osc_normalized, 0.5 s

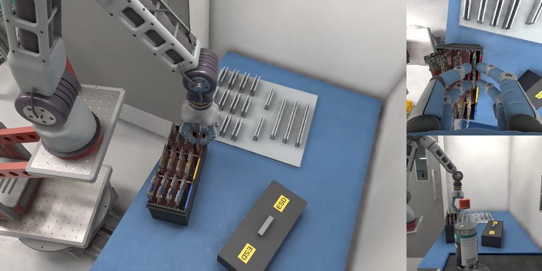R 680 15 163, -3 0 -100, 100 -1 -3, 7, tips 18 -12 146, 18 11 147, -18 11 146, -18 -12 146. Base. Camera 763 -469 916, -8 54 -84, 99 14 0

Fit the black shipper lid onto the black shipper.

[0.100, -0.116, 0.209, 0.010, -0.002, -0.045, 0.86, 0.000, 0.000, 0.000, 0.000, 0.006, 0.000, 0.000, 0.008, 0.005, 0.000, -0.003, 0.010, 0.000, 0.000, 0.000]
